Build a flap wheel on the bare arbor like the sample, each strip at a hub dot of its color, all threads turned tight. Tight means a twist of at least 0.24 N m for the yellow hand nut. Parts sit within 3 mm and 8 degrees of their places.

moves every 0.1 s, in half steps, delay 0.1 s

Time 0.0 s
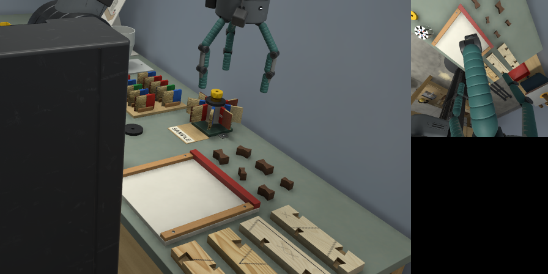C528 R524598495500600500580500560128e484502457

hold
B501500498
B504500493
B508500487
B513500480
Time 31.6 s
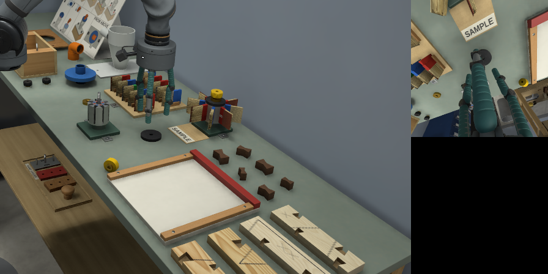C528 R481652569500600500579500439069e432547558

R467492613500532500500
R472500596500528500500
R479502571500524502500
R487500542500516502500
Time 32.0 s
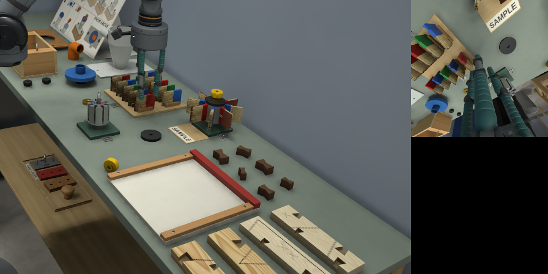C528 R474649591501600500564499423037e427546571

R494500517
R498500502502502500500
hold
hold
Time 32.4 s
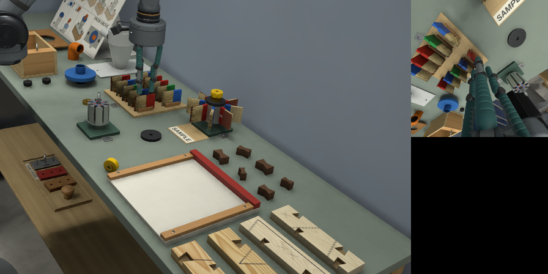C528 R472649597500600500558500418030e426546575

hold
R503510504500498500500
R503522506
R503536506
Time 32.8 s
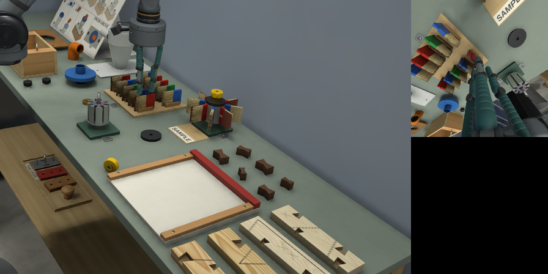C528 R472650597500600500558500418030e427546575

R500544502
R500536498
R500522498500500500479
R500510500
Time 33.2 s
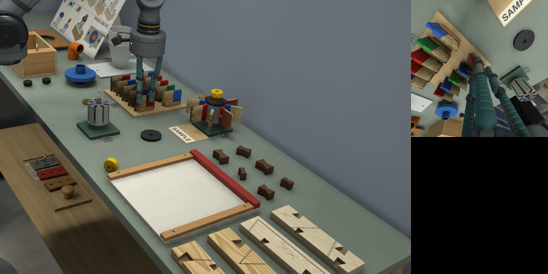C528 R473658597500600500558500419030e430549577

R500506500
hold
hold
hold
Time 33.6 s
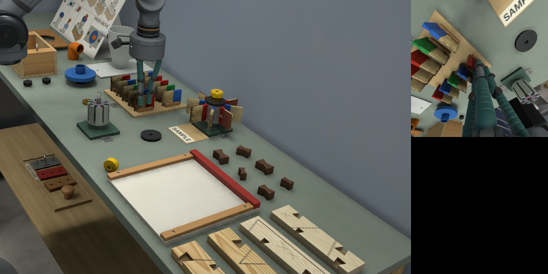C528 R473660597500600500558500419016e431550577

hold
hold
hold
R500482500500500500504
R500462500
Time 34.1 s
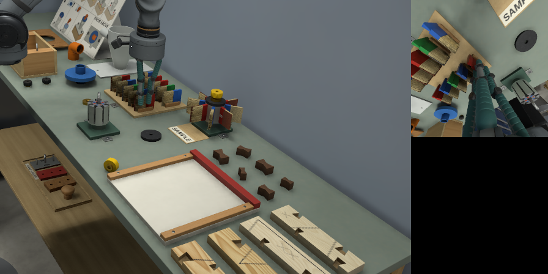C528 R473660597500600500558500419015e431550577

R500440500
R500430500
R498442498500508500500
R496460497500518500500
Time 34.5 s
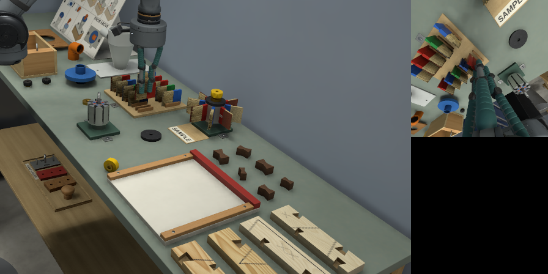C528 R473648597500600500558500419015e426546575

R495472491500540500500
R490476485500562500500
R485482480500584502500
R485486478500598502500
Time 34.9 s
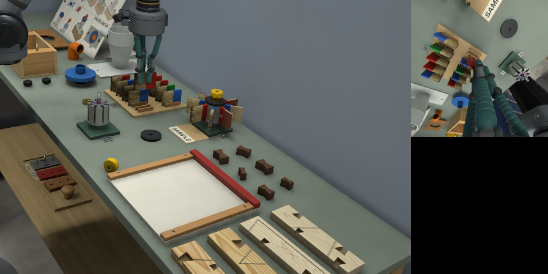C528 R472642596501600500539500408015e422543573

R485490476498606500500
R483492476498608500500
R483494476500610500500
R482498474500610500500
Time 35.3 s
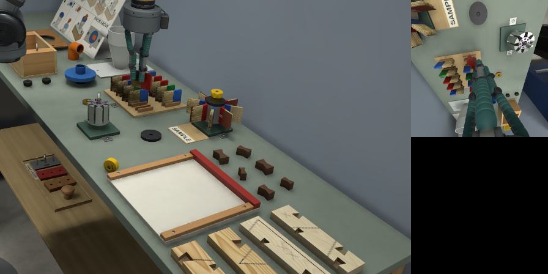C528 R468638590500600500458500409015e417541572

R482500474498608500500
R480500474498610500500
R483498476500610500500
R482498474500610500500
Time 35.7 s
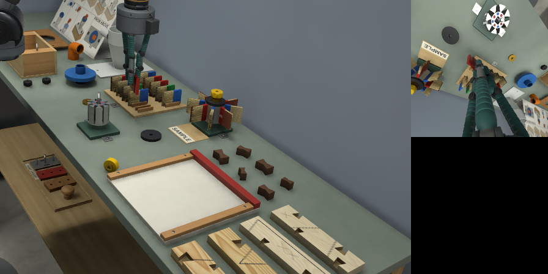C528 R464638585500600500405500468015e413539571

R482500474498608500500
R482502474498606500500
R483500476500596500500
R482500474500580500500
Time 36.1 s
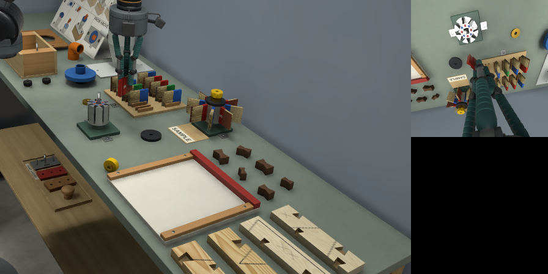C528 R461638579500600500412500547015e408538571

R482500474498556500500
R483500478498534500500
R490500487
R497500494500504502500
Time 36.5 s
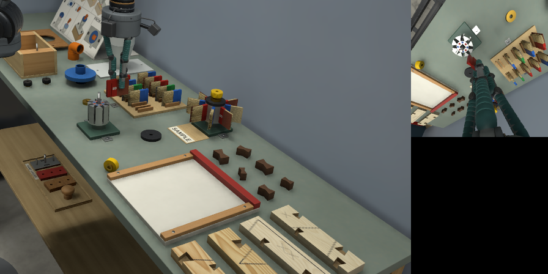C528 R457638574500600500440500580015e405537570

hold
hold
R500504500
R500508498
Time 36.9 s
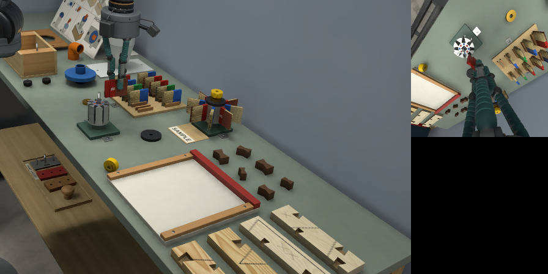C528 R457638573499600500442500582015e405537570

R500514498
R500518500500502500500
R500520500
R500520500500500498500
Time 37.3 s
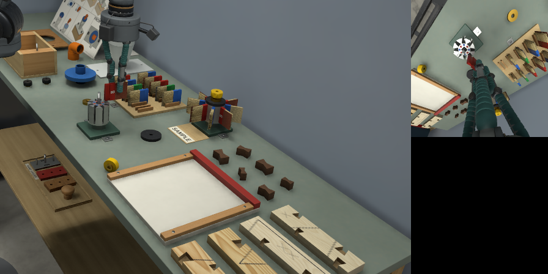C528 R457641573499600500442500582015e406537570

R498528500
R498536500
R500540500
R500538500
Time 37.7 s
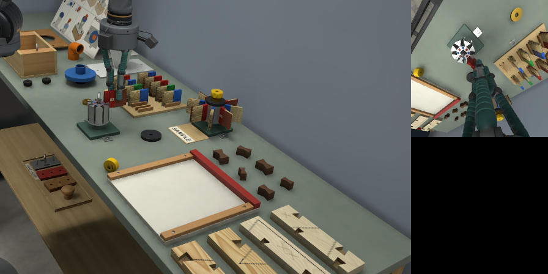C528 R456646573500600500442500582015e409539571

R500530500
R500520500
R500510500
hold
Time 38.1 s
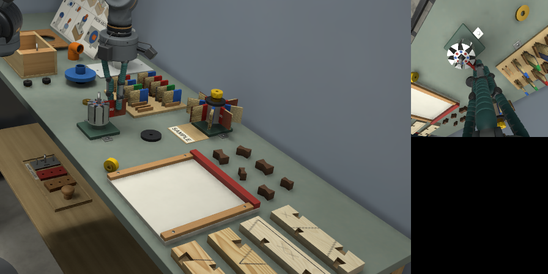C528 R457654573500600500442500582015e412541571

hold
R500502498500500500510
hold
hold
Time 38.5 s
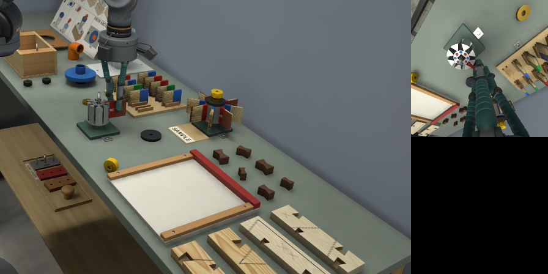C528 R456654573500600500442501582018e412541571

hold
R500486500
R500462500
R501450504500496500500
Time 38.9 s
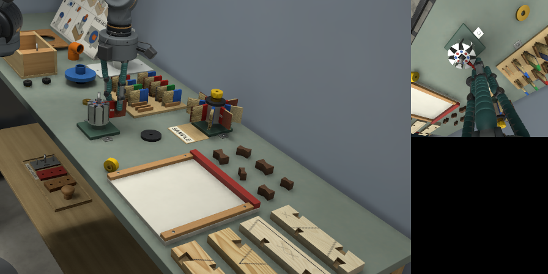C528 R456652573500600500442500582025e412540571

R503454510500490502500
R507468519500474502505
R510480529500452500500
R512488533500430500500
